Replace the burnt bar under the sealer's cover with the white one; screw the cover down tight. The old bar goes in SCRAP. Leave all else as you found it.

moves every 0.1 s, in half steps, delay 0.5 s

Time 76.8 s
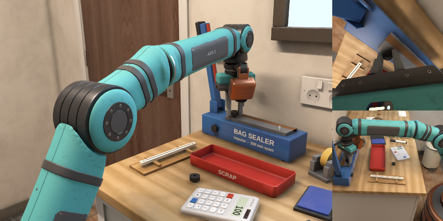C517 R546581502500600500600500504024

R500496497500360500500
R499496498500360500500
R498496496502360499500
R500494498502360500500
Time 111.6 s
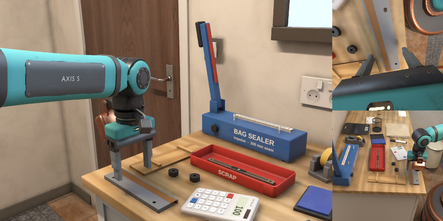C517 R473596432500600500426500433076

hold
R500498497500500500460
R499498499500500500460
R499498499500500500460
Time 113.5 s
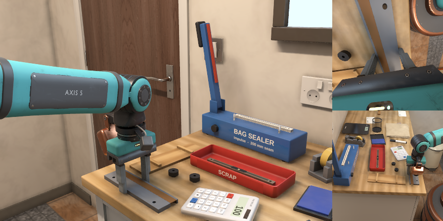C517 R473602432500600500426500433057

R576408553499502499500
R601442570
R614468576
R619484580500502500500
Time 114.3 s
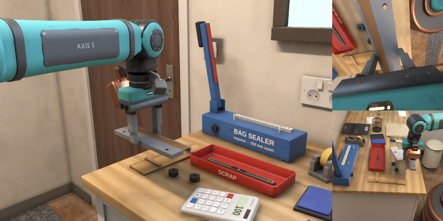C517 R485572441500600500425500433057

R623498581
R622498582
R621498584500502500500
R622498582
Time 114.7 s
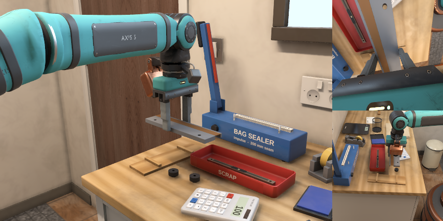C517 R505571454499600500425499434057

R622498582
R621496583501502498500
R620498581
R612504575
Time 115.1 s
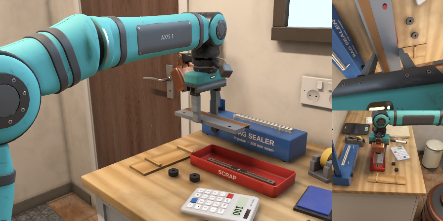C517 R524572468500600500425500434057

R596514563
R566528543
R536536522
R515528507
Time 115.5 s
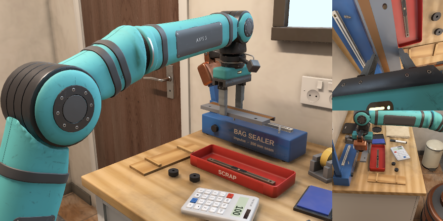C517 R544571482499600500424499435057

hold
hold
hold
hold
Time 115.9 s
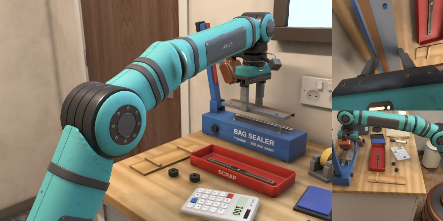C517 R559576492499600500423500436057

hold
R497498497
R497502497
R498506496
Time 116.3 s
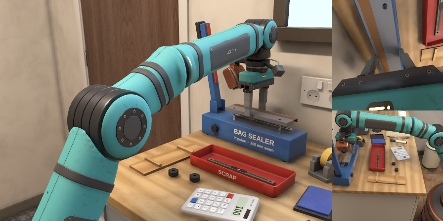C517 R559578492500600500423500436057

R500508497
R500510497
R500510497
R498510496
R498508496
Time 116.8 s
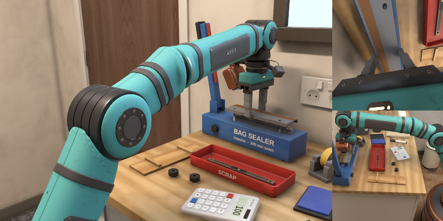C517 R559579492500600500423500436057

R498508496
R498508499
R498510499
R498510499
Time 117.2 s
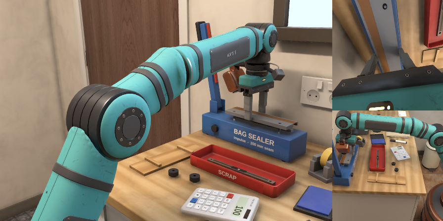C517 R559581492500600500423500436057

R500510497
R500510497
R500506497
hold
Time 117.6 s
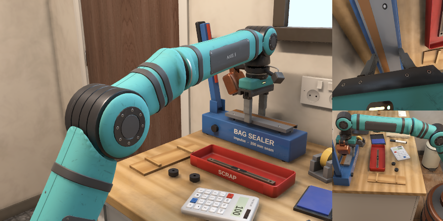C517 R559583492500600500423500436057

hold
R500496497
hold
hold
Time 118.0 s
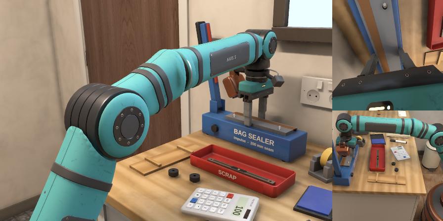C517 R559585492500600500423500436057

hold
hold
hold
R497496497500500500517
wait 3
R500498497
hold
hold
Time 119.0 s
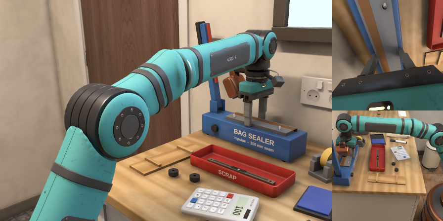C517 R559585492500600500423500436075

R498476496
R497452495
R485428487500502500500
R468420476500506500468
R436434452500514500500
R408456429500520500500
R385476414500524500500
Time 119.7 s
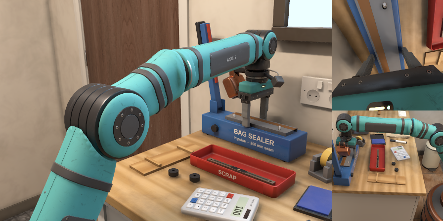C517 R559583492500600500423500436074

R375488407500524500500
R371496405500526500500
R372498403500526500500
R372498402500526500500
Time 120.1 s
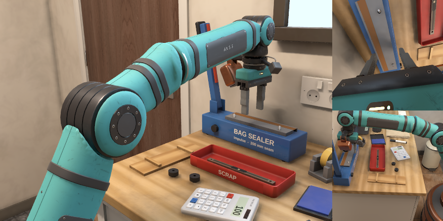C517 R554573488500600500421500439042

R371498402500526500500
R371502404500526500500
R374510405500526500500
R385532413500524500500
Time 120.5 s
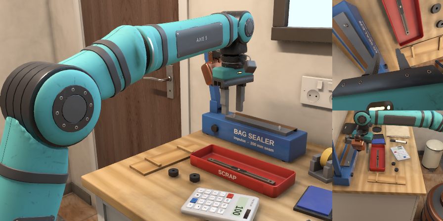C517 R532572472500600500412500452042

R398556424499522502500
R422584442499516502500
R448598459499512502500
R471594477
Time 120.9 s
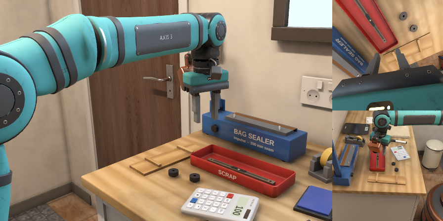C517 R512572457501600500406501465042

R487576488
R493548494
hold
hold
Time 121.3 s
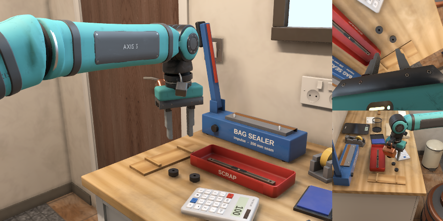C517 R499582448500600500403500474042

hold
hold
R500514498
R501530496
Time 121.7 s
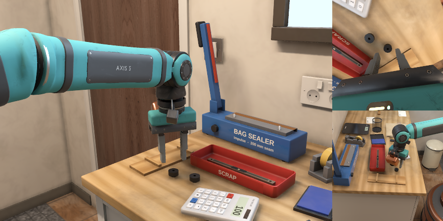C517 R497594446500600500403500476042

R501544496
R499544498
R499530498
hold
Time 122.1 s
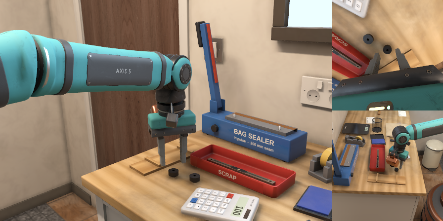C517 R496595446500600500403500476042

hold
hold
R499498498502500499460
R499498498502500499460
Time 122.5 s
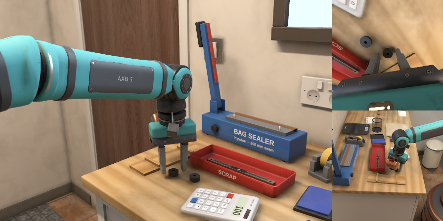C517 R496601446500600500403500476042

R499498498500500500468
R499496498500500500500
hold
hold
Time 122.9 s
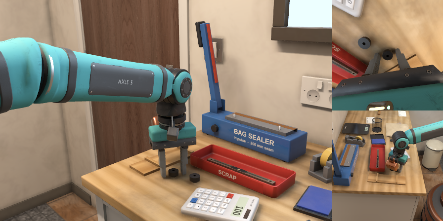C517 R497602446500600500403500476032

R499476498
R500452498
R500420498
R500396498
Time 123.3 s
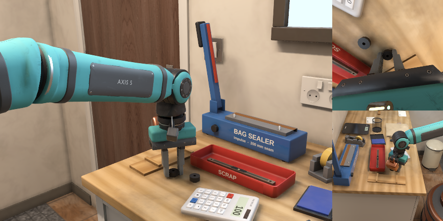C517 R496602446500600500403500476026

R508376508500502500500
R521370522500504500500
R545388550500512500500
R570418578500518500500
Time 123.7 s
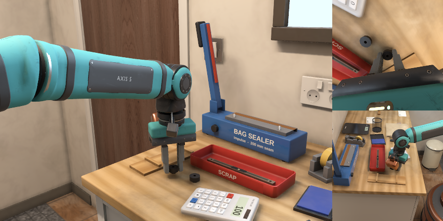C517 R497597446500600500403500476026

R588452600500522500500
R597476611500524500500
R601490614500526500500
R602496614500526500500
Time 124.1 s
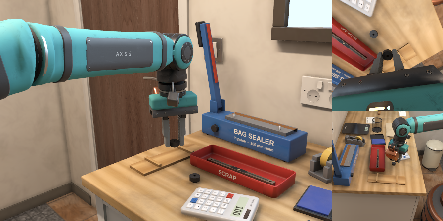C517 R499577449500600500402500478026

R604498614500526500500
R603500616500526500500
R603500614500526498500
R601500615502526498500
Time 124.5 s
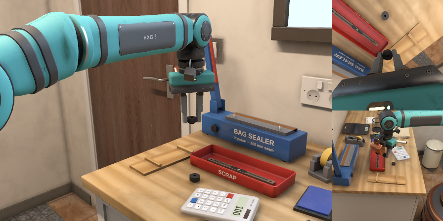C517 R516571468500600500400500492026

R595504608502524498500
R584510595502522500500
R560526567500516500500
R534536537
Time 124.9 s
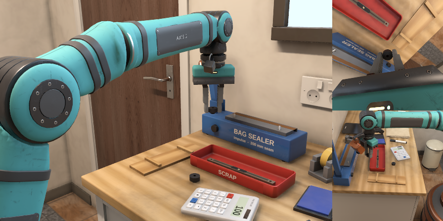C517 R530571484500600500400500505026

R515530514
R505516503
hold
R500502498
